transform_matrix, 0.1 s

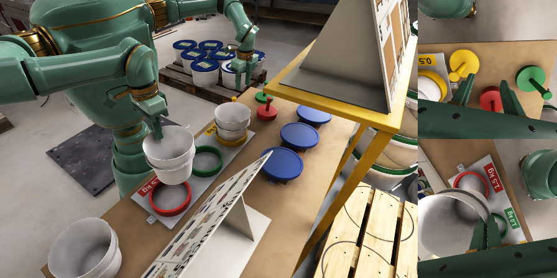R 450 -149 1026, 12 -3 -99, -97 23 -12, 4. L 436 345 947, 0 0 -100, 25 97 0, 46. Base. Camera 856 -422 1432, -46 57 -68, 80 60 -4
right matrix: -0.233 -0.966 0.116 0.450 -0.973 0.231 -0.032 -0.149 0.004 -0.121 -0.993 1.026; gripper: 0.004
left matrix: -0.968 0.250 -0.005 0.436 0.250 0.968 0.005 0.345 0.006 0.003 -1.000 0.947; gripper: 0.046
base: 0.000 0.000 0.000

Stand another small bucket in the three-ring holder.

right matrix: -0.131 -0.984 0.118 0.449 -0.991 0.130 -0.012 -0.098 -0.004 -0.119 -0.993 1.009; gripper: 0.000
left matrix: -0.968 0.250 -0.005 0.436 0.250 0.968 0.004 0.345 0.006 0.002 -1.000 0.946
